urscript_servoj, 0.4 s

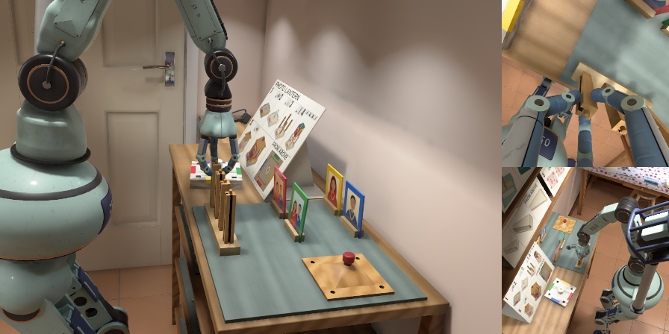R joints 6 14 133 2 27 83, 331 -34 130, 0 0 -100, -1 -100 0, 17, tips 0 -14 146, 15 8 146, -16 8 146. Torso joints 290. Base. Camera 127 -1054 533, 26 90 -35, 97 -25 6
servoj([0.0999, 0.2357, 2.3228, 0.0276, 0.4644, 1.4541])
rq_move(224)
set_thumb([0.000, -0.014, 0.146])
set_index([0.015, 0.008, 0.146])
set_middle([-0.016, 0.008, 0.146])
set_torso([0.290])
set_base([0.000, 0.000, 0.0000])

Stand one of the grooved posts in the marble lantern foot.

servoj([0.0992, 0.2096, 2.3211, 0.0261, 0.4919, 1.4564])
rq_move(251)
set_thumb([0.000, -0.008, 0.143])
set_index([0.004, 0.003, 0.141])
set_middle([-0.005, 0.003, 0.141])
